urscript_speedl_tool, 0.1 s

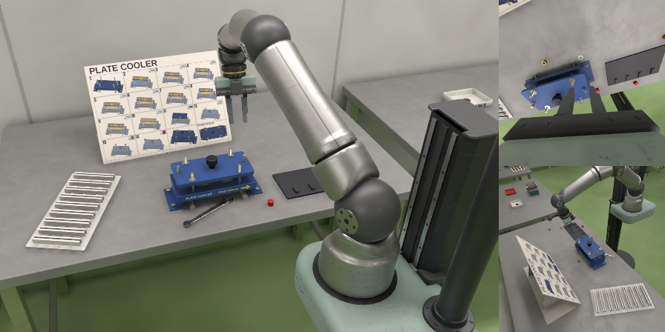R -22 670 1198, 9 96 -26, 99 -6 12, 28. Camera 856, 1 57 82, 100 -2 0

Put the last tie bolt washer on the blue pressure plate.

speedl(in_tool([0.105, 0.008, 0.241, 0.03, -0.20, -0.56]), a=5)
rq_move(191)
